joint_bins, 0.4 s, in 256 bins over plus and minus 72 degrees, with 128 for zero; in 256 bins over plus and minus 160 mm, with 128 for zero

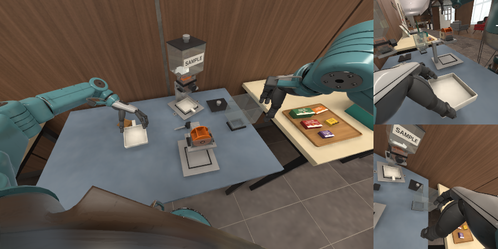R joints 86 38 -63 122 56 -103 70, 480 -140 312, 0 0 -100, 100 0 0, 68, tips 16 5 125, 22 88 126, 4 88 126. L joints 62 63 -70 67 129 -81 -57, 413 363 112, -48 -27 -84, -50 87 0, 89, tips 21 6 125, 23 -94 126, 0 -101 125. Torso joints 317. Base. Camera 137 21 587, 60 17 -78, 28 -96 0

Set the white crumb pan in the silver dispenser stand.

128 128 128 128 128 127 129 181 128 128 128 128 128 128 128 128 128 128 128 128 128 128 128 128 197 128 128 128 128 128 128 128 128 128 128 125 106 134
